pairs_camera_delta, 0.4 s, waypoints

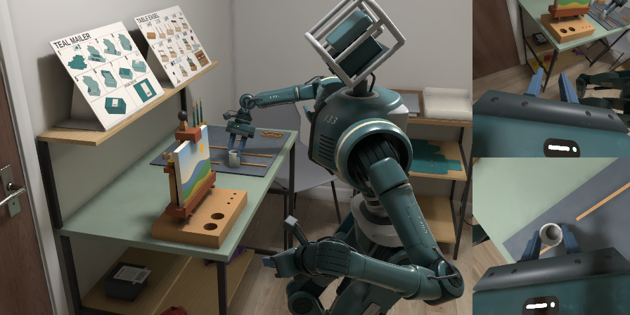R -7 -19 1996, -26 97 5, -76 -24 60, 40. L 88 232 1151, -47 17 87, 83 -23 50, 32. Base. Camera 835, -3 -92 -39

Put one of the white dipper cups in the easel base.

R: position x=+0 y=-13 z=-5 rotation rx=+0.2 ry=-0.1 rz=-0.1 grip=-10 | L: position x=+0 y=+0 z=+0 | base forward=+0 left=+0 turn_left=+0.0
